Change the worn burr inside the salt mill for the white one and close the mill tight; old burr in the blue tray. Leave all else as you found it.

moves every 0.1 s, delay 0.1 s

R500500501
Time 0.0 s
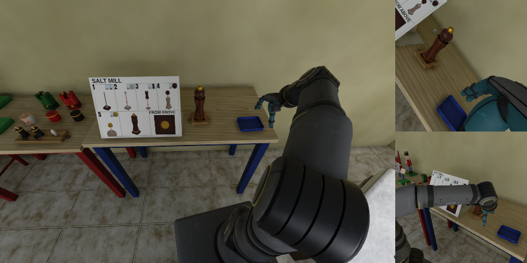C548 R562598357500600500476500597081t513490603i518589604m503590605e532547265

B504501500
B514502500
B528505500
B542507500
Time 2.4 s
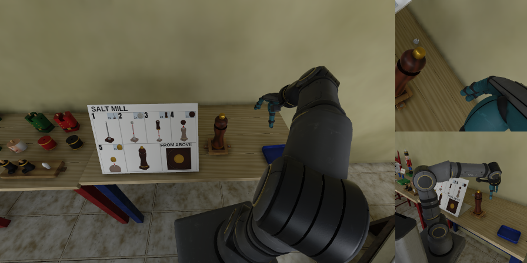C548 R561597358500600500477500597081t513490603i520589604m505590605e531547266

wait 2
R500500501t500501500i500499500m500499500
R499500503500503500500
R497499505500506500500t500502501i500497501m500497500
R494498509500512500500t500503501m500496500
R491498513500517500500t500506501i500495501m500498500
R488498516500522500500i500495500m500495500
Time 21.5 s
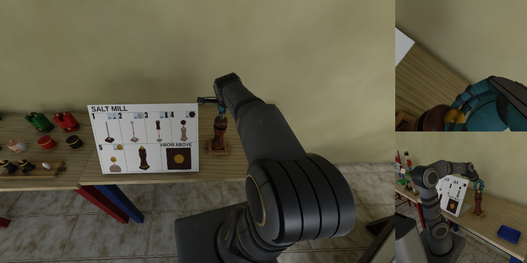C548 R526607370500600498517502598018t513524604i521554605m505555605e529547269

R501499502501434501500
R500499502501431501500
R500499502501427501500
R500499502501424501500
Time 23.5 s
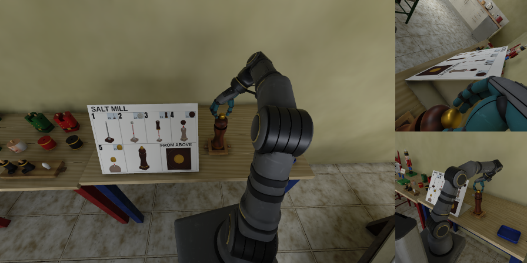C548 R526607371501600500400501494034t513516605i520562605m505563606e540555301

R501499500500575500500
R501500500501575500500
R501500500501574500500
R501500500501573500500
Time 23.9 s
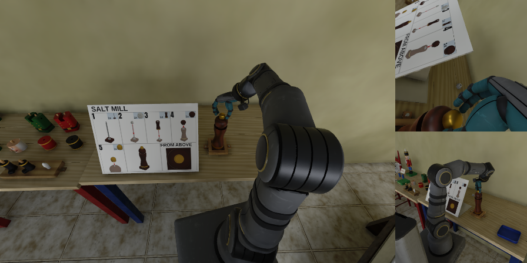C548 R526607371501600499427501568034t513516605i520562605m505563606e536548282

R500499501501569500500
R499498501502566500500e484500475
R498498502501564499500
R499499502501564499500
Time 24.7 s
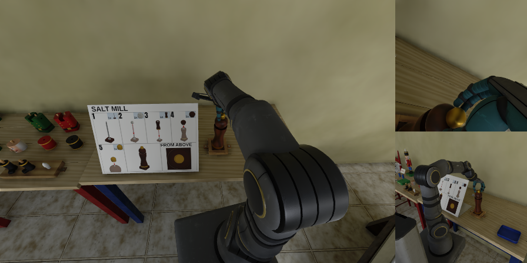C548 R525608370498600498559503581034t513516605i520562605m505563606e529547271

R502497503501576498500
R502498502501576498500
R501499501500572498500
R501500500499562498500
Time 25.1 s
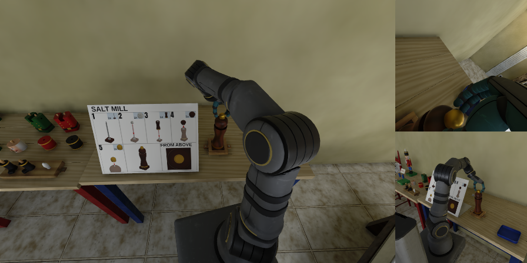C548 R526607371498600501599502514034t513516605i520562605m505563606e534550291

R501501500498547498500t500506500i500495500m500494500
R500501500498529498500
R500500500499515499500t500506500i500495500m500494500
Rt500505500i500495500m500494500
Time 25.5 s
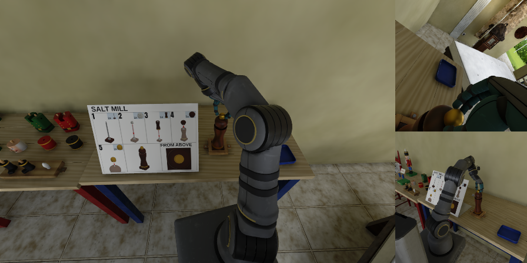C548 R526607371500600500594500465024t513521605i520558605m505558606e533558306

Rt500505500i500495500m500499499
Rt500500499i500494500
Rt500505498i500498499m500495498
Rt501510497i499496498m500492498
R501500500500499500500t501512497
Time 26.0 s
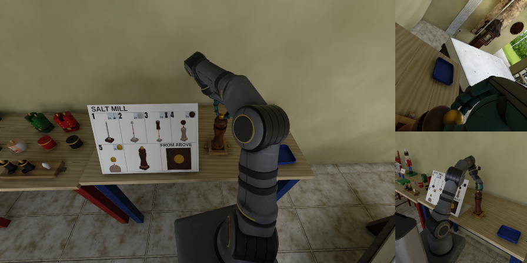C548 R526607371500600500592500462020t513523604i520554606m506555605e533558307

R501500500500491500500i499496499
R501500501500479500500
R500499501500461500500i499495499
R500499501500444500500
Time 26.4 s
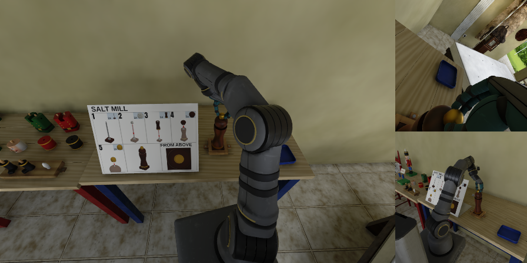C548 R526607371500600500596500473019t513524604i520555605m506555605e533557305

R500499500500433500500
R500500499500427500500t500512497i499494498m499493498
R500500499500425500500t500513496
R500500499500424500500t500514496i499493498m500493497
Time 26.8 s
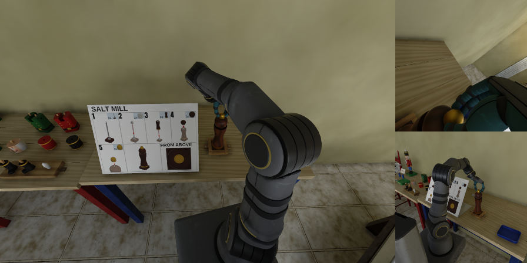C548 R526607371499600500591501540018t514523604i520554605m505555605e533550289

R500500500500426500500
R501500501501430500500
R501499501502433500500
R501499502502435501500
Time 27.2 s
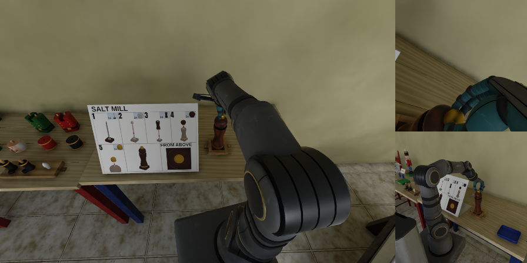C548 R526607371500600498536502593018t514524604i520554605m506555605e529547271

R501499502502436501500
R501499502501434501500
R501499502501431501500
R500499502501427501500
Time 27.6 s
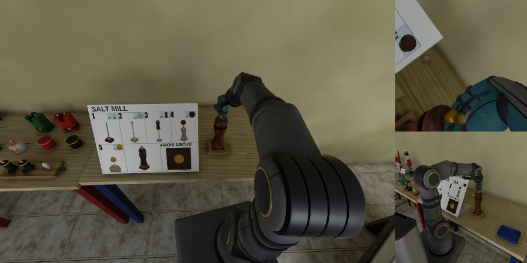C548 R526607370501600499468501595018t514524604i520554605m506555605e532547269

R500499502501425501500
R499499502500424502500
R500499502500423502500t499513496
R500500501499423501500
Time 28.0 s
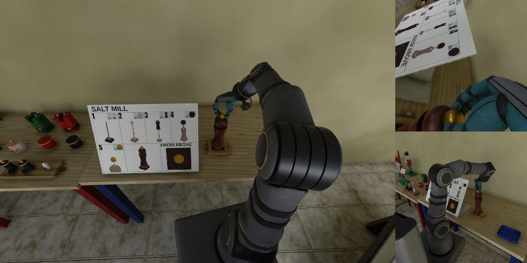C548 R526607371501600500410501545018t514524604i520554605m506555605e536548283

R500500501499425501500
R500500500499435501500
R500500500499448501500t499510498i500495499m499495499
R500500500499466500500t500504499i500498499m500498499
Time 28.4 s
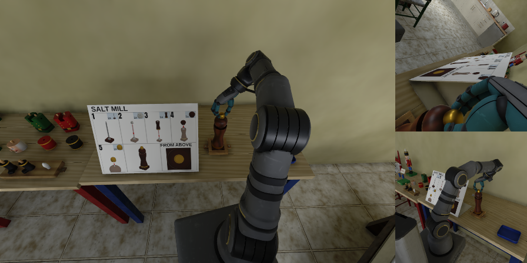C548 R526607371500600501405501470018t513523604i520554605m506555605e540556302

R500500500499481500500t500499500i500501500m500501500
Rt500499500
R500500500499500500500t499498500i500502500m500502500
R500500500499511500500t499498500i500503500m500503500
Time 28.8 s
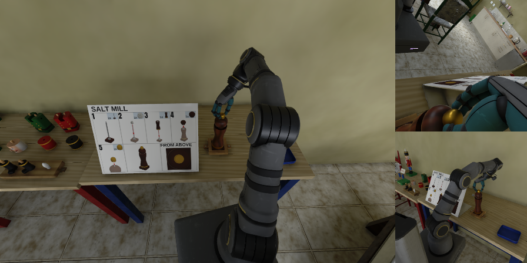C548 R526607371500600500414500449022t514521605i520556605m506556605e540560309

R500500500500525500500t499495500i500506500m500506500
R501500500500543500500
R500499500500558500500
R500499500500569500500
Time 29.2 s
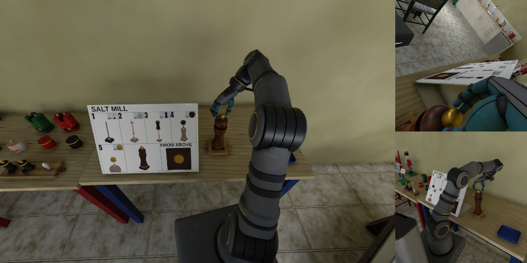C548 R526607371500600500403500475032t513517605i520561605m506561605e540557305

R500499500500573500500
R501499500500575500500
R501499500500575500500
R501499500501574500500
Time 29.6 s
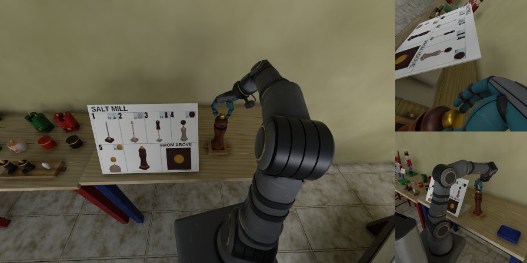C548 R526607371501600499413501550033t513516605i520562605m506562605e537549287

R501499500501573500500
R500499500502570500500
R499499501502566500500e483500473
R499499501501564499500
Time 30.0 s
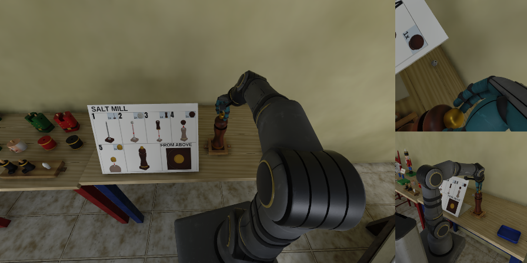C548 R526607371500600499482501598033t513516605i520562605m506562605e532547269

R499499502500564499500
R500499502500566498500
R501498503501569498500
R501497503502573498500
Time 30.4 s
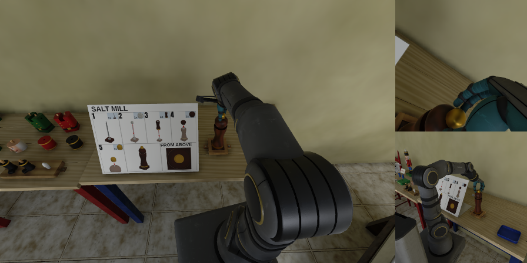C548 R526607370499600497541503591033t513516605i520562605m506562605e529547269

R502497503502575498500
R502497502501576498500
R502498502500576498500
R501499501499573498500
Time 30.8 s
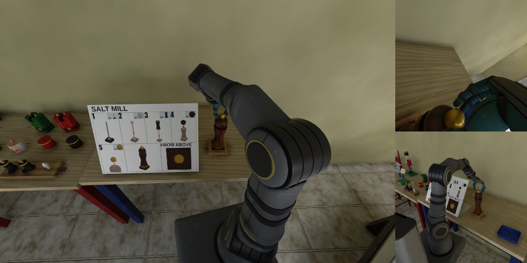C548 R526607371498600500594502535033t513516605i520562605m506562605e533548285

R501500500499563497500
R501500500498549498500t500505500i500496500m500496500
R501500500499531498500t500506500i500495500m500495500
R500500500t500506500i500495500m500495500
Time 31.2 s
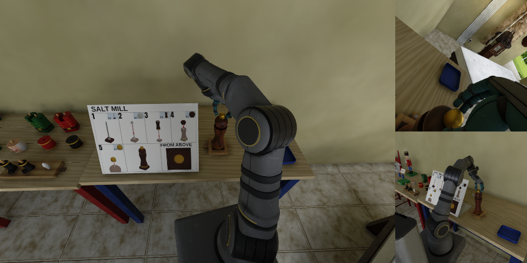C548 R526607371499600501596501471029t513518605i520560605m506560605e534556304

Rt500505500i500495500m500495500
Rt500505500i500495500m500499500
Rt500499500i500495500
Rt500503499i499498499m500497499
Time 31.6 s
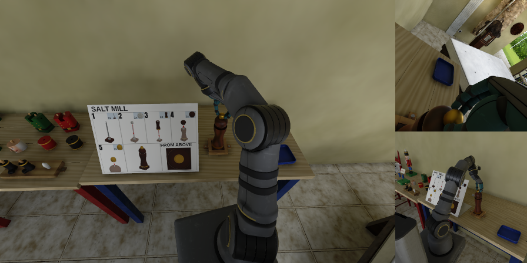C548 R526607371500600500593500462021t513522605i520554606m506557606e533558307

Rt500508497i499497498m499494498
Rt501510498i499497499
R501500500500492500500t501510497i499496499
R501500500499481500500
R501499500500463500500
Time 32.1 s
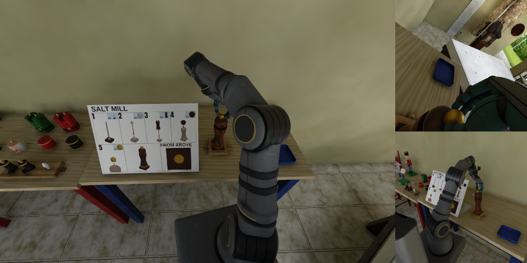C548 R526607371500600500594500465019t513524604i520555605m505556605e533558307

R500499500500446500500t500508498i500495499
R500499500500434500500
R500499500500427500500t499509498
R500500499500425500500t499511497i499494498m501495498
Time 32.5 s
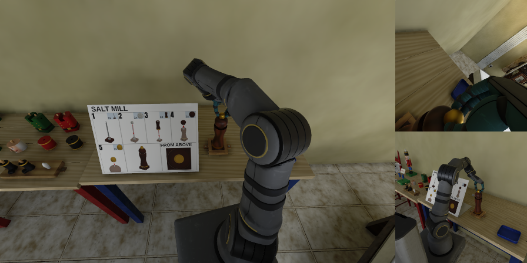C548 R526607371500600500598500520019t514524604i520555605m505555605e534552295

R500500499500424500500t499512497m500494498
R500500499500426500500t500513496i499494498m500494498
R500500500501429500500
R501499501501433500500
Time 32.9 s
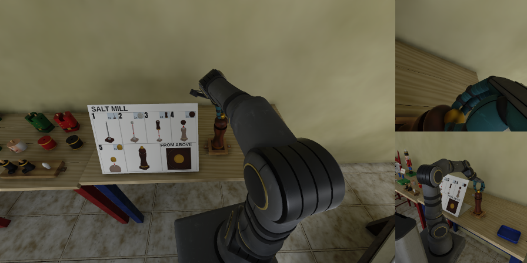C548 R526607371500600498554502584018t513524604i520554605m505555605e530547274

R502499502502435501500
R502499502501436501500
R501499502501433501500
R500499502501429501500
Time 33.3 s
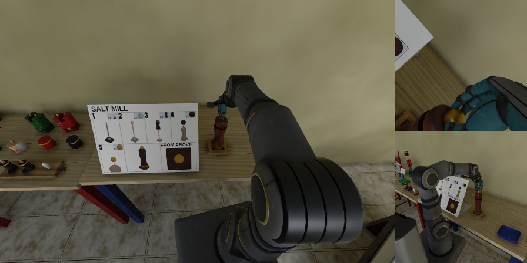C548 R526607370501600499487502599018t513525604i520555605m505555605e530547268

R500499503501426502500
R500499503501424502500t499512497i499493498
R500499503500423502500
R499499502500423502500
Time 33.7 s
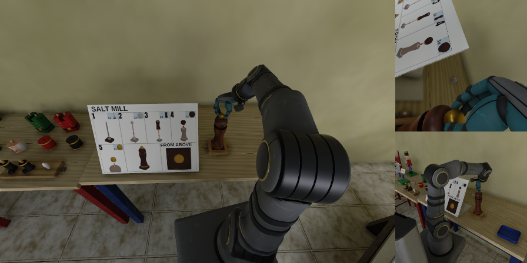C548 R526607371502600500415501553018t513524604i520554605m505555605e536548283

R500500501499423501500
R500500500499425501500
R500500500499435501500
R500500500498448501500t499510498i499495499m500496499
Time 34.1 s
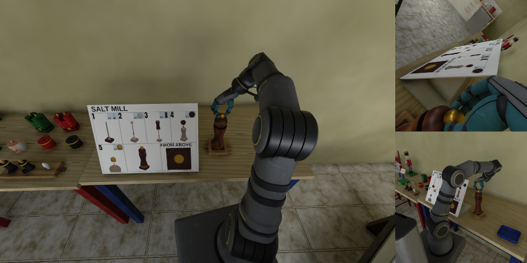C548 R526607371501600501401501485018t513524604i520554605m505555605e539553298

R500500500498466501500t500503499i500498499m500498499
Rt500499500i500501500m500501500
Rt500499500i500501500
R500500500500500500500t499499500i500502500m500502500
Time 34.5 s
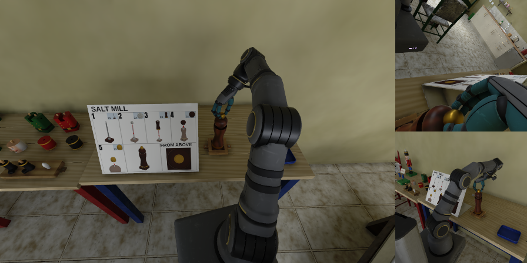C548 R526607371500600500413500450021t514522605i520555605m505556605e540560309

R500500500500511500500t499498500i500502500m500503500
R500500500500524500500t499494500i500506500m500505500
R500499500500543500500
R500499500500558500500m500503500
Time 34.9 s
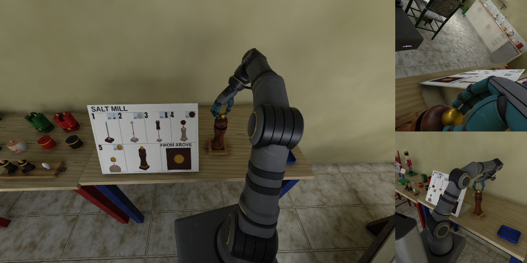C548 R526607371500600500408500462029t513519605i520560605m505560605e540559307

R500499500500569500500t500499500
R501499500500574500500
R501499500500575500500
R501499500500575500500
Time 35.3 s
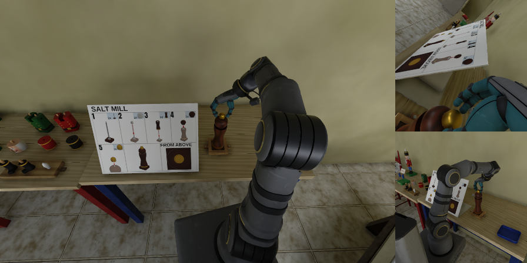C548 R526607371501600500405501532033t513516605i520562605m505562605e538551292

R501500500501575500500
R500500500501575500500
R500499500502571500500e484498460
R499498501502568500500
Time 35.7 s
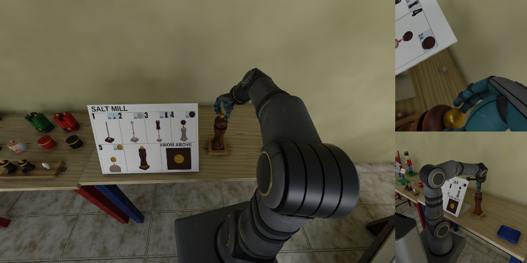C548 R526607371501600498458502591033t513517605i520562605m505562605e534547274

R499498501501565499500
R499499502501564499500
R499499502501566498500
R501498503501569498500
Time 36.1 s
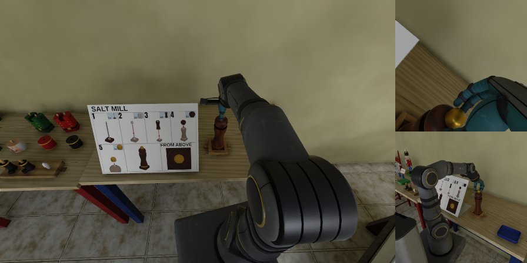C548 R526607370499600498526502597033t513517605i520562605m505562605e529547268

R501498503501573498500
R502497503502575498500
R502497503501576498500
R502498502501576498500
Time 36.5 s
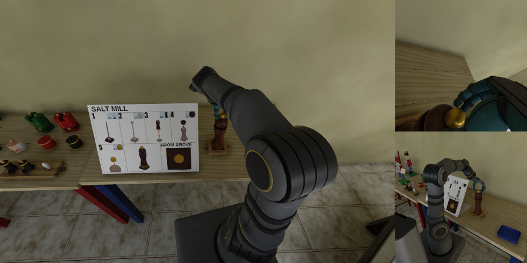C548 R526607371498600500590502543033t513517605i520562605m505562605e533548285

R501499501499572498500
R501500500499562498500
R500500500498547498500t500506500i500496500m500496500
R500500499498529498500i500495500m500495500e500517527
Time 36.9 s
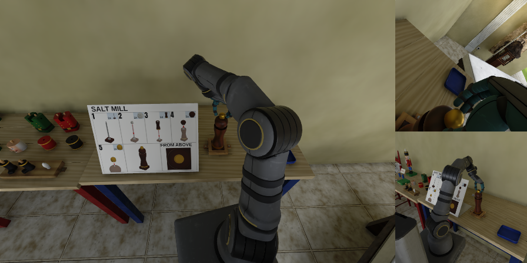C548 R526607371499600501598501480033t513517605i520562605m505562605e534555301

R501500500499515499500t500506500i500495500m500495500
R501500500t500505500i500495500m500495500
Rt500504500i500495500m500495500
Rt500499500i500495500m501500500
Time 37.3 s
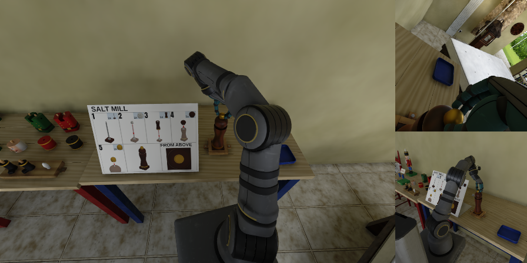C548 R526607371500600500593500462021t513523605i520556605m505557606e534559307

Rt500505499i499499500m500498499
Rt501511497i499498499m500496498
Rt501512497i499497499m500495498
R500500500500491500500t501510497
R500500500500479500500
R500499500500461500500i499495498
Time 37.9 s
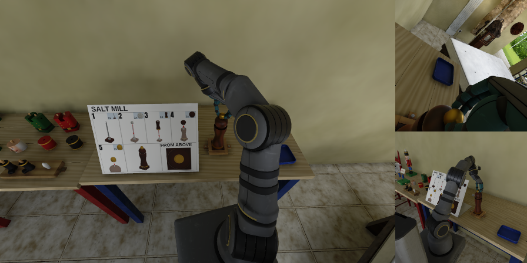C548 R526607371500600500593500463019t513525604i520556606m505556605e534559307

R500499500500444500500
R500499500500433500500t500510497
R500499500500427500500
R500500499500425500500t500512497m500494498
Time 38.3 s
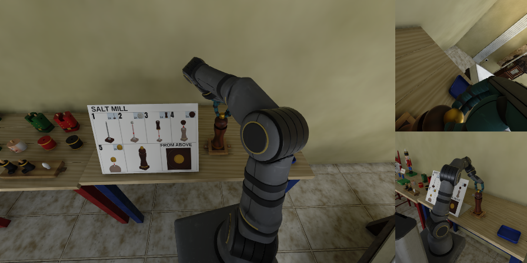C548 R526607371499600500599501512019t513525604i520555605m505556605e535552295

R500500499500424500500i499494499
R500500500500426500500t500513496
R501500501501430500500
R501499502502433500500t500512496
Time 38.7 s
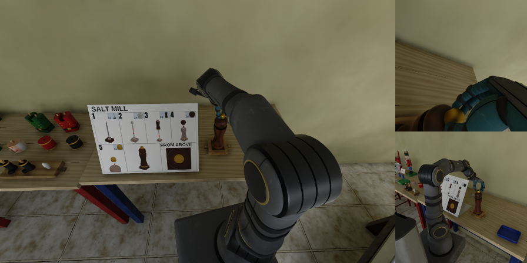C548 R526607371499600498560502580018t513525604i520556605m506556605e529547274

R501499502502435500500
R501499502502435501500
R501500502501432501500
R501499503501429501500
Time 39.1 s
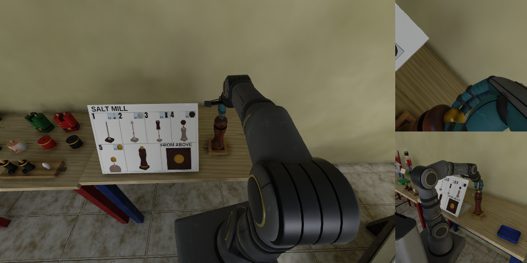C548 R526607370501600499494501600018t513525604i520556605m506556605e530547268

R500499503501425501500
R499499503501424501500
R499499502501423501500
R500500501500423501500
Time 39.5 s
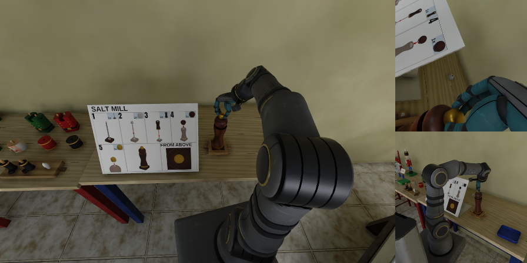C548 R526607371501600500427501568018t513525604i520555605m506556605e535547279

R500500500500423501500
R501500500499425501500
R501500500499436501500
R501500500499449500500t499509498i500496499m500496499
